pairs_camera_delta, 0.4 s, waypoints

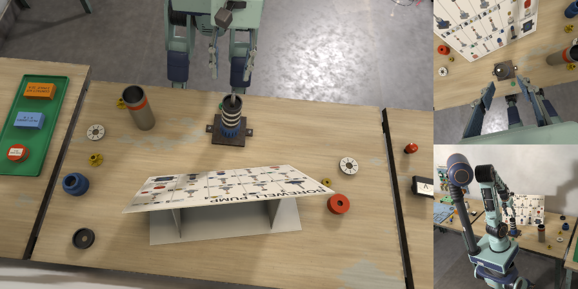R 33 -176 669, -3 62 79, -100 -8 2, 60. Base. Camera 784, 1 -40 -92

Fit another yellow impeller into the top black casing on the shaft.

position x=-140 y=-52 z=+32 rotation rx=+6.6 ry=+2.6 rz=+3.3 grip=-15 | base forward=+0 left=+0 turn_left=+0.0
